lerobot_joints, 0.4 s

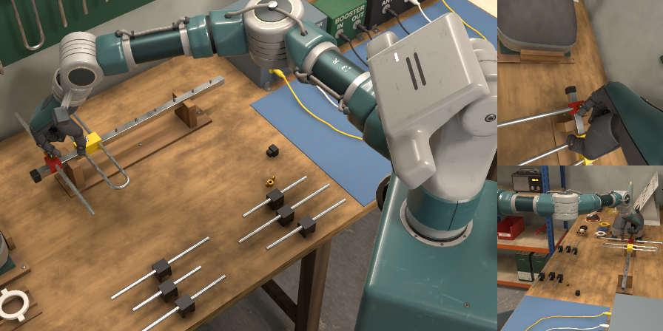R joints 91 38 -100 63 87 -58 16, 697 -223 111, -21 -6 -98, 96 20 -21, 20, tips 15 23 124, 14 73 126, 6 44 74, -10 40 66, -22 39 59. Torso joints 612. Base. Camera 110 515 1086, 20 -62 -76, -95 -30 0
{"j1.pos": 90.9, "j2.pos": 37.8, "j3.pos": -99.9, "j4.pos": 63.5, "j5.pos": 87.3, "j6.pos": -58.2, "j7.pos": 15.5, "grip.pos": 21, "thumb_x.pos": 14.8, "thumb_y.pos": 22.9, "thumb_z.pos": 124.3, "index_x.pos": 13.8, "index_y.pos": 72.6, "index_z.pos": 125.6, "middle_x.pos": 6.3, "middle_y.pos": 43.7, "middle_z.pos": 74.1, "ring_x.pos": -9.8, "ring_y.pos": 40.4, "ring_z.pos": 65.9, "little_x.pos": -21.5, "little_y.pos": 39.3, "little_z.pos": 59.5, "t1.pos": 612.4, "forward.pos": 0.0, "left.pos": 0.0, "turn_left.pos": 0.0}

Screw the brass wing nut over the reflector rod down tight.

{"j1.pos": 91.0, "j2.pos": 36.7, "j3.pos": -99.8, "j4.pos": 64.5, "j5.pos": 87.4, "j6.pos": -58.1, "j7.pos": 16.8, "grip.pos": 18, "thumb_x.pos": 14.9, "thumb_y.pos": 22.5, "thumb_z.pos": 124.0, "index_x.pos": 15.8, "index_y.pos": 67.3, "index_z.pos": 124.6, "middle_x.pos": 6.2, "middle_y.pos": 43.7, "middle_z.pos": 74.2, "ring_x.pos": -9.9, "ring_y.pos": 40.7, "ring_z.pos": 65.2, "little_x.pos": -21.3, "little_y.pos": 39.5, "little_z.pos": 59.6, "t1.pos": 612.2, "forward.pos": 0.0, "left.pos": 0.0, "turn_left.pos": 0.0}
